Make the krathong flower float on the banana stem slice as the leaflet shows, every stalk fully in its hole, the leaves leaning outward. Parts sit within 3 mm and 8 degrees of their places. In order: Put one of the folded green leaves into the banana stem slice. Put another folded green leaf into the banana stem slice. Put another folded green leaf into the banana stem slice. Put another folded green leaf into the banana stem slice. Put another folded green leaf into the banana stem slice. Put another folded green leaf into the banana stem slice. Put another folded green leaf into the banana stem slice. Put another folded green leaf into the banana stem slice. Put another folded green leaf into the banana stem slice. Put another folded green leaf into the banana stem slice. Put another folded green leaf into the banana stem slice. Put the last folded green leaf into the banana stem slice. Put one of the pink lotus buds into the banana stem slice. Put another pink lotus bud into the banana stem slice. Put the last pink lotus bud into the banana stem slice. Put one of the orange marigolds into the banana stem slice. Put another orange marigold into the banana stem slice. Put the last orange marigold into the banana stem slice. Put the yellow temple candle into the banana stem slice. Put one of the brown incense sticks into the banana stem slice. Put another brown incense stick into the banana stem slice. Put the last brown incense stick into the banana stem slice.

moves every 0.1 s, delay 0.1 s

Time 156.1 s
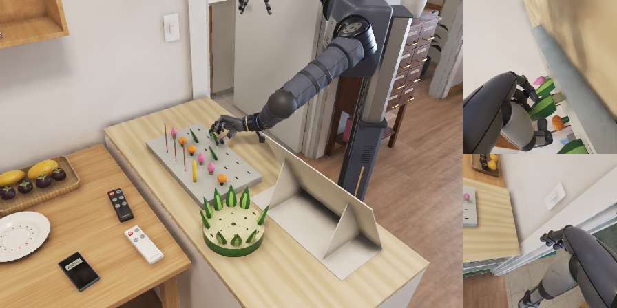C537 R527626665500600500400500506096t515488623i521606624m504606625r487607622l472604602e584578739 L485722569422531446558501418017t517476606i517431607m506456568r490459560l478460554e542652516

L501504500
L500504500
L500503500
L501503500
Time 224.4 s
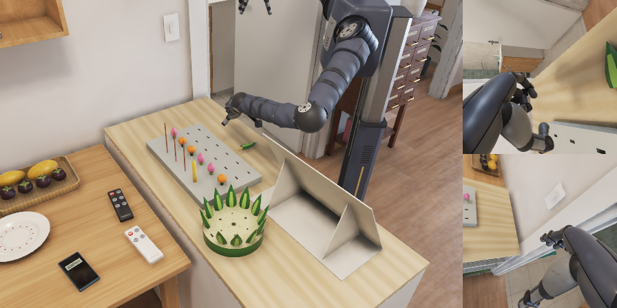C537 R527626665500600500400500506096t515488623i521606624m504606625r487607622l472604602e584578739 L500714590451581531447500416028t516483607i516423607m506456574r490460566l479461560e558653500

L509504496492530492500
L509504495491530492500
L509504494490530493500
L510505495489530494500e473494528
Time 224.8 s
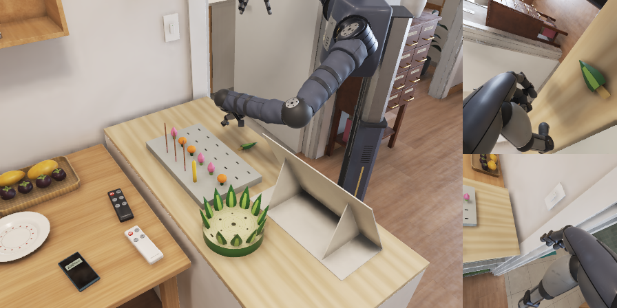C537 R527626665500600500400500506096t515488623i521606624m504606625r487607622l472604602e584578739 L505715588477590538416501446028t516483607i516423607m506456574r490460566l479461560e548653510

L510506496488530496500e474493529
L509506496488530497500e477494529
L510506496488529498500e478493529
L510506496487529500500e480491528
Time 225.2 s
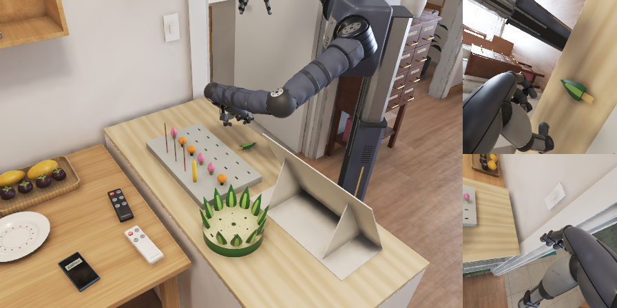C537 R527627665500600500400500506096t515488623i521606624m504606625r487607622l472604602e584578739 L510718586497596529401501488028t516483607i516423607m506456574r490460566l479461560e538650521

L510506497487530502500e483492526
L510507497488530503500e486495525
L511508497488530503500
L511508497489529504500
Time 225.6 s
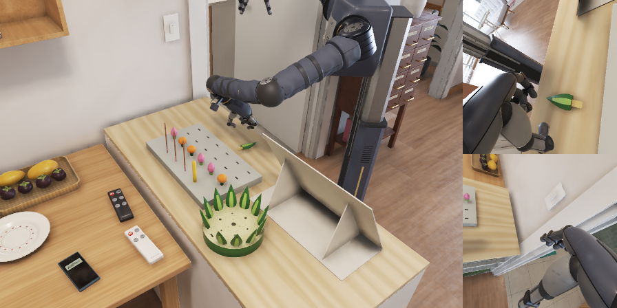C537 R527626665500600500400500506096t515488623i521606624m504606625r487607622l472604602e584577739 L515721584504599512405500532028t516483607i516423607m506456574r490460566l479461560e532648531

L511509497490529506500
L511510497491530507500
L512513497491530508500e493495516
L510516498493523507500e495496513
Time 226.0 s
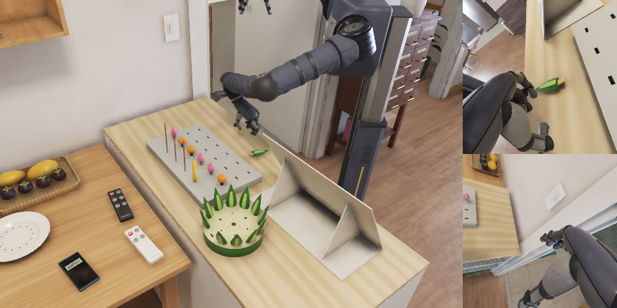C537 R527626665500600500400500506096t515488623i521606624m504606625r487607622l472604602e584578739 L520725582497600497428500569028t516483607i516423607m506456574r490460566l479461560e530647538

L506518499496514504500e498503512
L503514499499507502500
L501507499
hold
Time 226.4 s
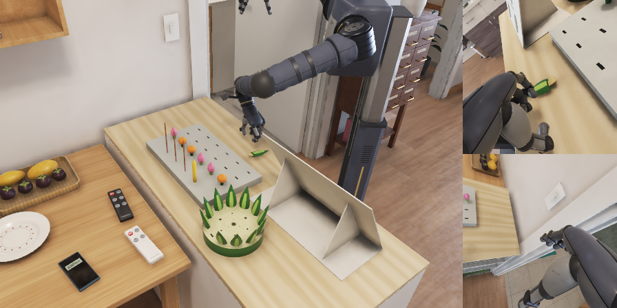C537 R527626665500600500400500506096t515488623i521606624m504606625r487607622l472604602e584578739 L522731581490599493443499582028t516483607i516423607m506456574r490460566l479461560e530648541

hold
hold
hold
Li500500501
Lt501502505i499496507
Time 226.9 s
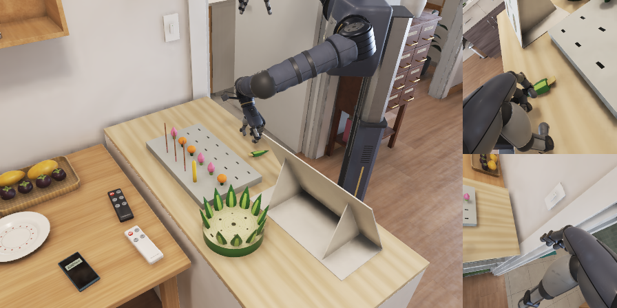C537 R527626665500600500400500506096t515488623i521606624m504606625r487607622l472604602e584578739 L522731581490599493443499582028t516483607i516423607m506456574r490460566l479461560e530648541

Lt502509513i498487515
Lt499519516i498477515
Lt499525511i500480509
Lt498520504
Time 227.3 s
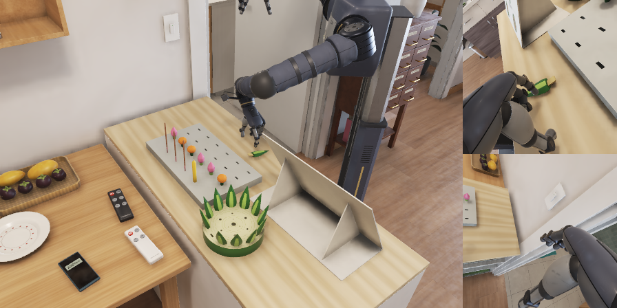C537 R527626665500600500400500506096t515488623i521606624m504606625r487607622l472604602e584578739 L522731581490599493443499582058t516501623i514400624m506456574r490460566l479461560e530648541

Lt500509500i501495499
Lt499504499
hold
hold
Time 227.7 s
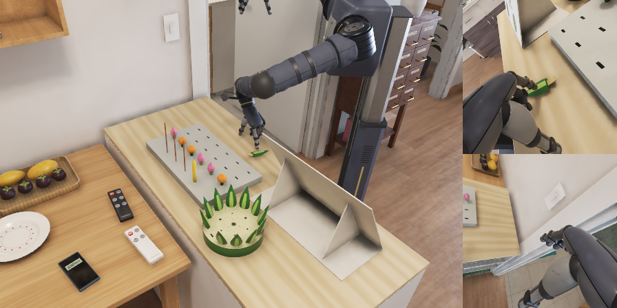C537 R527626665500600500400500506096t515488623i521606624m504606625r487607622l472604602e584578739 L522731581490599493443499582072t515513623i515395623m506456574r490460566l479461560e530648541

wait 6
L502500498498501502500t500487502i500514502
L504500496497501504500t500483502i500518502
L506499494495502507500t500484501i500516501
L508499491494502510500t500489500i500512500
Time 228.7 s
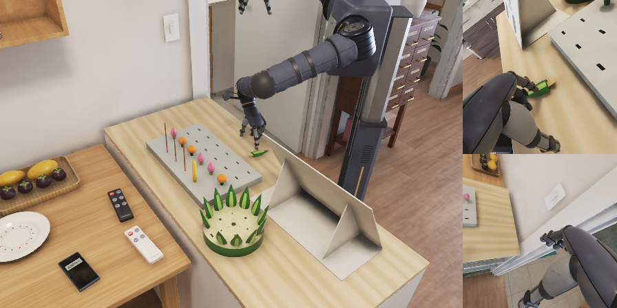C537 R527626665500600500400500506096t515488623i521606624m504606625r487607622l472604602e584578739 L522731580486598490444500583051t515499625i515410625m506456574r490460566l479461560e530648541

L509500490493502511500t500489500i500512500
L509500490493502511500t500495500i500504500
L510500490493503511500t501481498i502516498m500500498r500500498l500500498
L510500490493503511500t500497500i500502500m499500500r499500500l500500499
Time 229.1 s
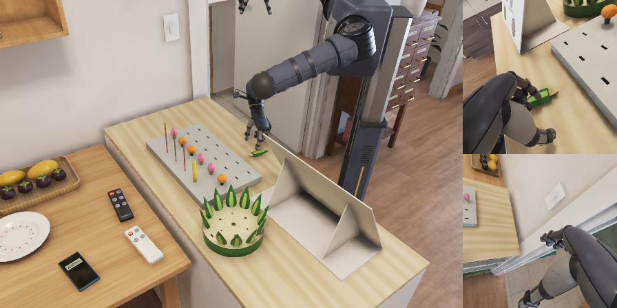C537 R527626665500600500400500506096t515488623i521606624m504606625r487607622l472604602e584578739 L526731575469593481447499585035t515488625i515421625m506456574r490460566l479461560e530649541

L509500490493502511500t500498500l500500501
L509500490493502511500t500503501i499495501m500500501r500500501l500500501
L509500490493502511500t500501500
L508500491494502510500
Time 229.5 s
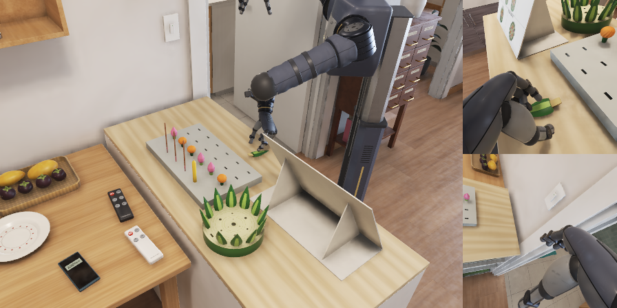C537 R527626665500600500400500506096t515488623i521606624m504606625r487607622l472604602e584578739 L529731571454585474450500587029t515483625i515423625m506456574r490460566l479461560e531651543

L506500493495502508500
L504500495496501505500
L503500498498501503500
L501500499
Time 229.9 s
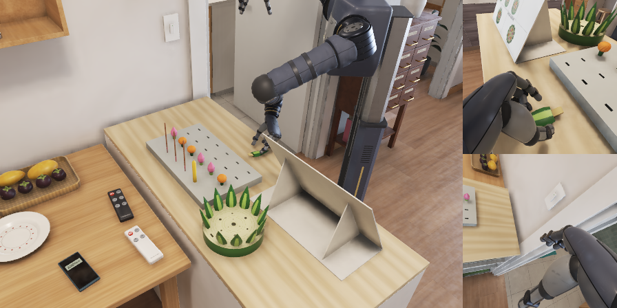C537 R527626665500600500400500506096t515488623i521606624m504606625r487607622l472604602e584578739 L531730568445578469452501588029t515484624i515423626m506456574r490460566l479461560e531653544

L500500500500500500500
hold
L500501500
L500505499499499499500
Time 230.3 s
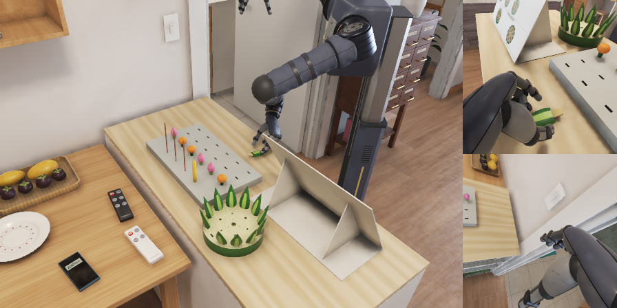C537 R527626665500600500400500506096t515488623i521606624m504606625r487607622l472604602e584578739 L531731568444577469452500588029t515484624i515423626m506456574r490460566l479461560e531653544

L500509499
L499511499499499499500
L499511499
L500510500
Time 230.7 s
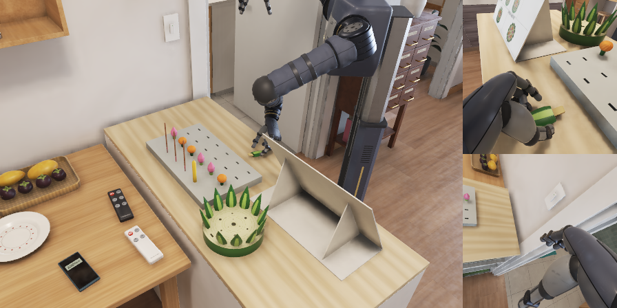C537 R527626665500600500400500506096t515488623i521606624m504606625r487607622l472604602e584578739 L531734567446577467451502587029t515484624i515423626m506456574r490460566l479461560e532656546

L501508500
L501505500
L500503500
Lt498500500
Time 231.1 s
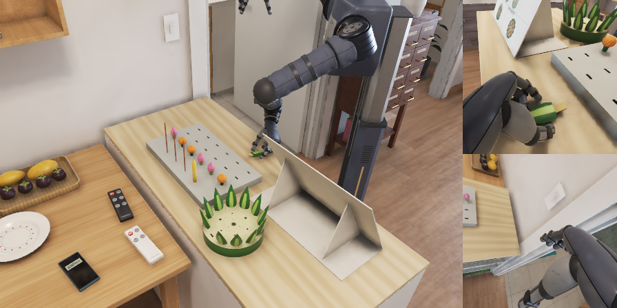C537 R527626665500600500400500506096t515488623i521606624m504606625r487607622l472604602e584578739 L531737567445577468451502587029t517483624i515423626m506456574r490460566l479461560e533657546

Lt497500500
Lt496500500
hold
Lt497496500i500505500
Lt498495500
Li500505500
Lt498495500i500506500
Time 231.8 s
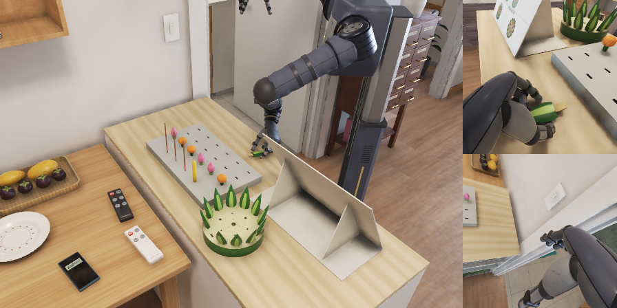C537 R527626665500600500400500506096t515488623i521606624m504606625r487607622l472604602e584578739 L531737568445577468451502587026t517482625i515426626m506456574r490460566l479461560e533657546

Lt498495500
Li499506500
Lt497495500i499507500
Lt497495499i499507499
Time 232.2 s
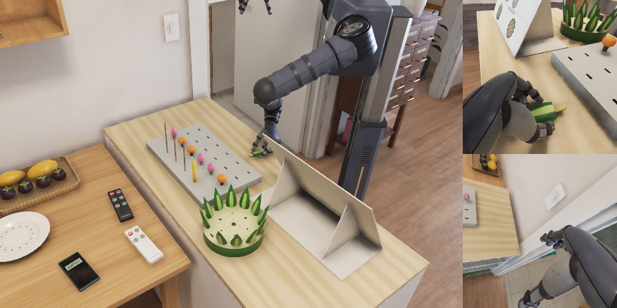C537 R527626665500600500400500506096t515488623i521606624m504606625r487607622l472604602e584578739 L531737567446577467451502587020t518478625i515429626m506456574r490460566l479461560e533657546

Lt498494499i500509499
L500502500t498497499i500507498
Lt498497499m500500498r500500498l500500499
Ll500500498
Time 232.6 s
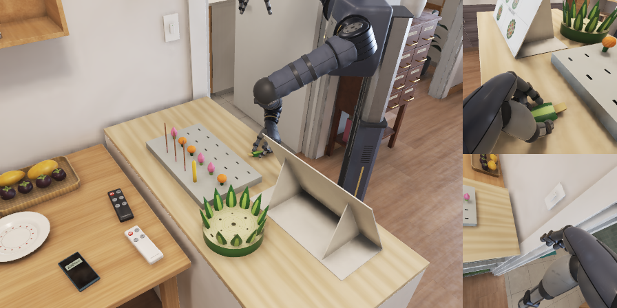C537 R527626665500600500400500506096t515488623i521606624m504606625r487607622l472604602e584578739 L531737567446577467451503587018t517477624i515432626m506456574r490460566l478461559e533657546

L499501501m500500497r500500498
Lr500499498l501499498
L500500501
L500499500
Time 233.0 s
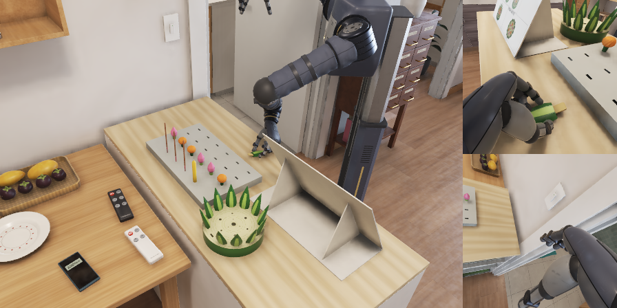C537 R527626665500600500400500506096t515488623i521606624m504606625r487607622l472604602e584578739 L531737567446577467451502587018t517477624i515432626m506456571r490459563l479460557e533657546

L500497500
L500496500
Lt500496500
Lt501497500i500502500
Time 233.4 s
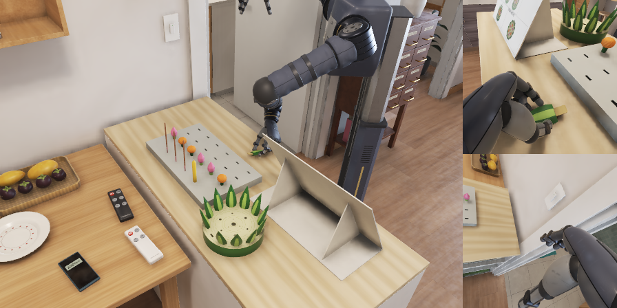C537 R527626665500600500400500506096t515488623i521606624m504606625r487607622l472604602e584578739 L531736567446577468451502587014t515475624i515435625m506456571r490459563l479460557e532656546

hold
hold
hold
hold
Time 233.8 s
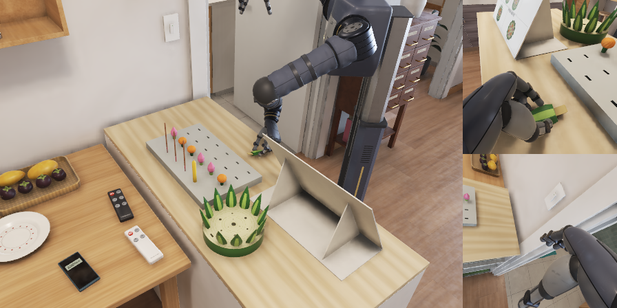C537 R527626665500600500400500506096t515488623i521606624m504606625r487607622l472604602e584578739 L531736567446577468451502587014t516475624i515435625m506456571r490459563l479460557e532656546

hold
L501501499
hold
hold
hold
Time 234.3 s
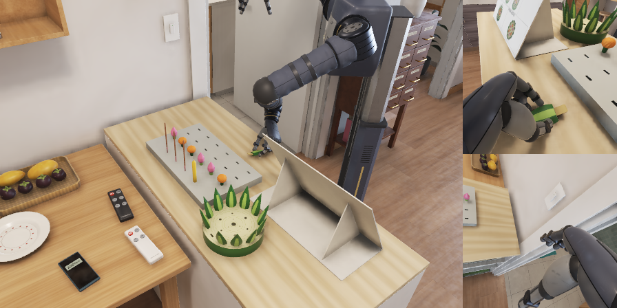C537 R527626665500600500400500506096t515488623i521606624m504606625r487607622l472604602e584578739 L531736567446577468451502587014t517475624i515435625m506456571r490459563l479460557e532656546

Lt500499500i500500501
Lt499507502i499490502
Lt499520502i499478502m500500502r500500501
Lt499532500i499467499r500500502l500501501
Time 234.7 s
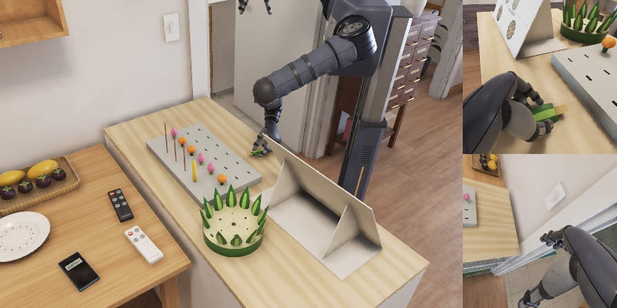C537 R527626665500600500400500506096t515488623i521606624m504606625r487607622l472604602e584578739 L531736567446577468451502587026t516482626i514425628m506456571r490459563l479460557e532656546

Lt499527498i500475498m500500502l500500502
Lt499519497i501482496m500500502r500500502l500500502
Ll500500502
Lt500504499r500501501
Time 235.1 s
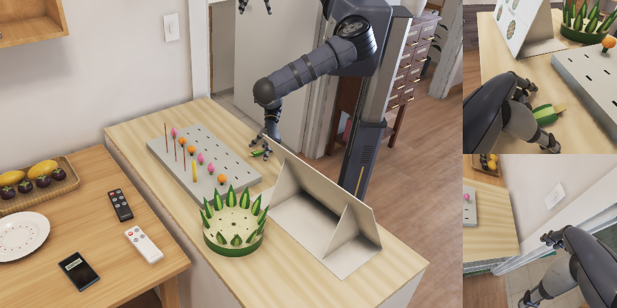C537 R527626665500600500400500506096t515488623i521606624m504606625r487607622l472604602e584578739 L531736567446577468451502587069t515511623i515396624m506456574r490459565l479460559e532656546

hold
hold
hold
hold
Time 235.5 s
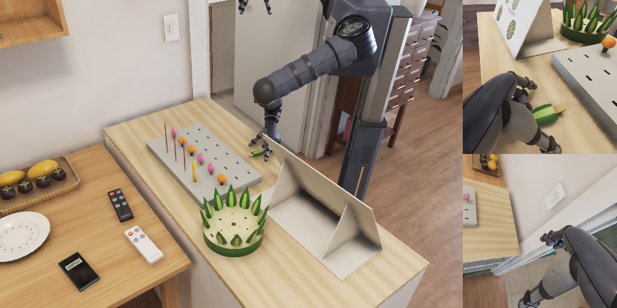C537 R527626665500600500400500506096t515488623i521606624m504606625r487607622l472604602e584578739 L531736567446577468451502587071t515512623i515395624m506456574r490460566l479461560e532656546

L500500500501500498500t500498501i500507502
L499500500502499497500t500489501i500516500
L499499500502499496500t500489501i500516498
L499499500503499496500t500487501i500511494
L499500500504499495500i501512483
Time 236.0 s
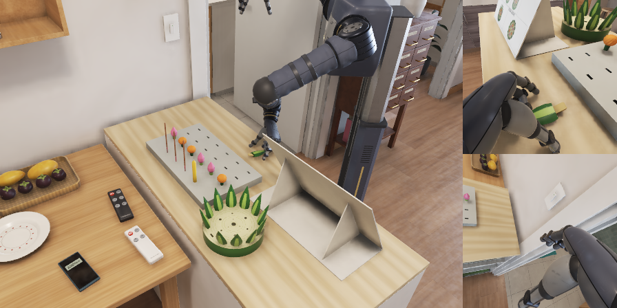C537 R527626665500600500400500506096t515488623i521606624m504606625r487607622l472604602e584578739 L531736567450581469450502587054t515503624i515412623m506456574r490460566l479461560e532655544

L500500500504499494500t500496499i501511485
L500500500504498494500t500500497i500503492
L499500500505498494500t500496493i500501497
L499500500504499495500t500490486i500501499
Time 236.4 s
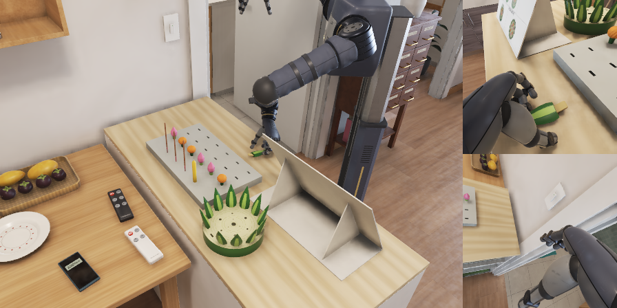C537 R527626665500600500400500506096t515488623i521606624m504606625r487607622l472604602e584578739 L531736567457586473448501586042t515496624i516422609m506456574r490460566l479461560e532653540

L500500500504499495500t501489484
L500500500504499495500t500491492i500502499
L499500500503499496500t500491501i501510497m500500498r500499498l500500498
L499501500t500499497i500500501m499500500r499500500l500501500
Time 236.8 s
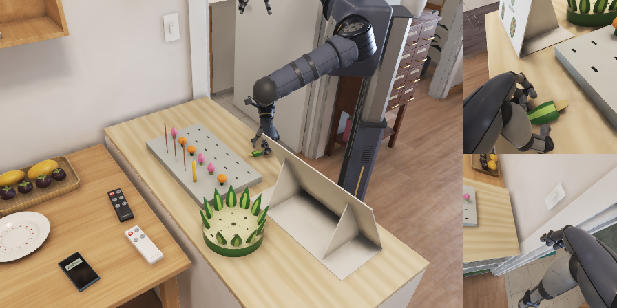C537 R527626665500600500400500506096t515488623i521606624m504606625r487607622l472604602e584578739 L531736568464591478447500585028t516483610i516424607m506456574r490460566l479461560e532651537

L500503499t500497497i501504499m500500499r500500499l500500499
L500505500t500503495i499494501m500500501r500500501l500500501
L500506500t500502498
Li499496501
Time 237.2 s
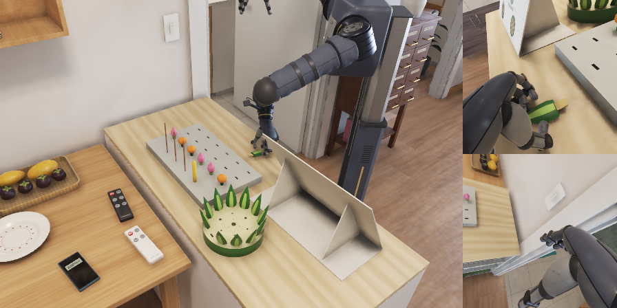C537 R527626665500600500400500506096t515488623i521606624m504606625r487607622l472604602e584578739 L531738568465591478447500585025t516481607i517426607m506456574r490460565l478461559e532652538

hold
hold
L500504500500500499500
L499507500
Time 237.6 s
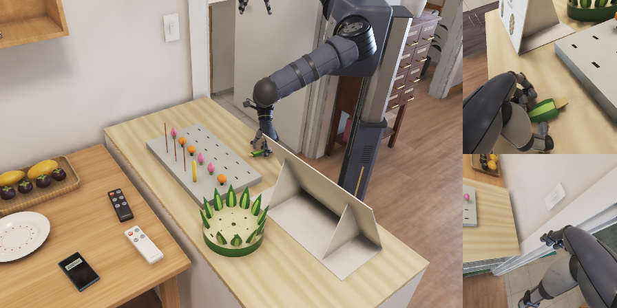C537 R527626665500600500400500506096t515488623i521606624m504606625r487607622l472604602e584578739 L531739568466591478447500585028t516483606i516424607m506456574r490460566l478461560e533653538

L499507500
L500505500
L500503500
L500503500
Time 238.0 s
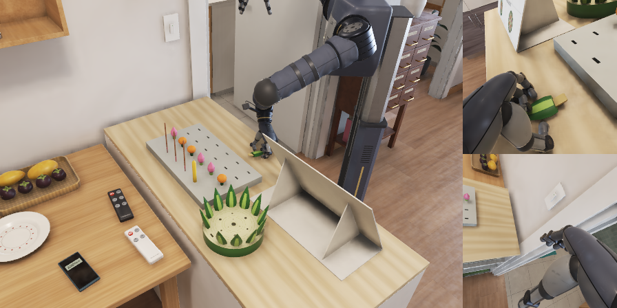C537 R527626665500600500400500506096t515488623i521606624m504606625r487607622l472604602e584578739 L531741568466591478447500585027t516482606i516424607m506456574r490460566l478461560e533654539

hold
hold
Lt500496500i500504500
hold
Lt500495500i501505500
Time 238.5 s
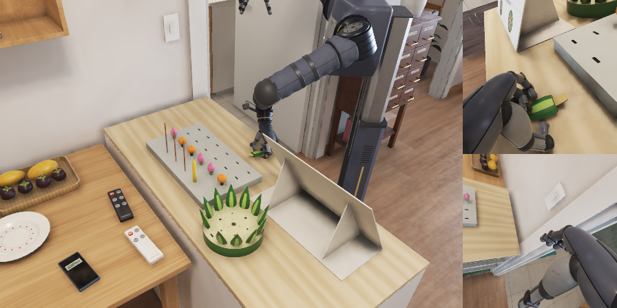C537 R527626665500600500400500506096t515488623i521606624m504606625r487607622l472604602e584578739 L531741568466591478447500585024t517481606i516426607m506456574r490460566l478461560e533654539

L500502499500500500500i501504500
Li500504500
Li500504500
Lt499503501i500504501
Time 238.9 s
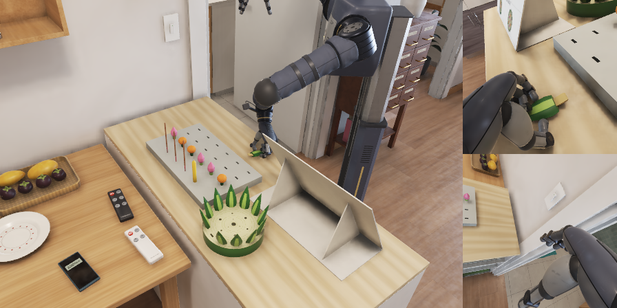C537 R527626665500600500400500506096t515488623i521606624m504606625r487607622l472604602e584578739 L531741568465591479447500585020t518478606i517431607m506456574r490460566l478461560e533654539

Li501504501
L500501499t499499500i500501500
Lt499495499i500501499m500500498r500500498l501500498
Lt499494499m500500497r500500497
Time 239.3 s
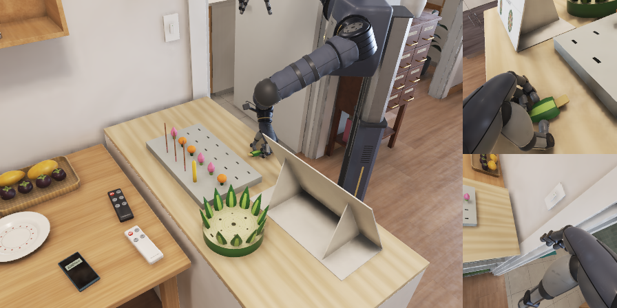C537 R527626665500600500400500506096t515488623i521606624m504606625r487607622l472604602e584578739 L531741568465591479447500585019t517479606i517433607m506456574r490460566l479461559e533654539

Li500503499m500500497l501500497
Lm500500497r500500497
Lm500500497r500500497l500500498
Lm500500497l500500498
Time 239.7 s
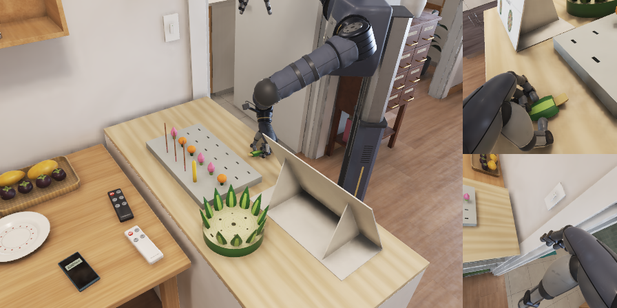C537 R527626665500600500400500506096t515488623i521606624m504606625r487607622l472604602e584578739 L531741568465591479447500585017t517476606i517432607m506456570r490460562l479461556e533654539

L501500499m500500497r500500497l500500498
L501499499
L500498499m500500497r500499498l500499498
L500497499t500499500m500499498
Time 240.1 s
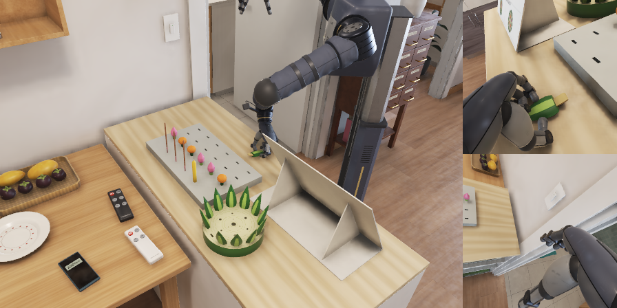C537 R527626665500600500400500506096t515488623i521606624m504606625r487607622l472604602e584578739 L531741568466591478447500585017t517476606i517432608m506456566r490460559l479460554e533654538

L500497500i501503499m500499500r499498500
L500496500t500498499i501503499m500500502r499499501l500500501
L500496500
L500497500
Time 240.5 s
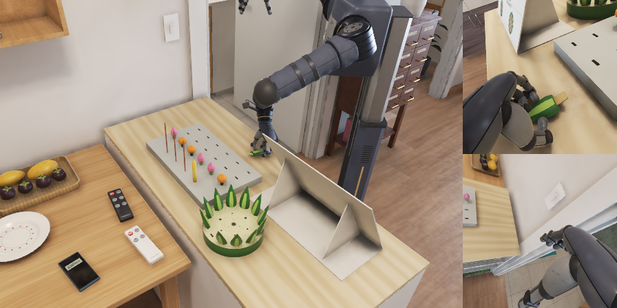C537 R527626665500600500400500506096t515488623i521606624m504606625r487607622l472604602e584578739 L531739568466591478447500585016t517475607i518433607m506456567r490458559l478460554e533653538

hold
hold
hold
L499501502t500499500i500502500
L497501504t500500501i500501500
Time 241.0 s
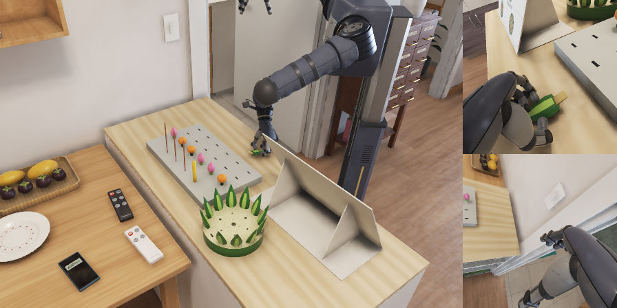C537 R527626665500600500400500506096t515488623i521606624m504606625r487607622l472604602e584578739 L531739568466591478447500585016t517475606i518432608m506456567r490458560l478460554e532653538

L497499504t500502500i500498500
L498498504t500503500i500497499
L498497504i500497500
L497497504i500498500m500500503r500500502l500500502
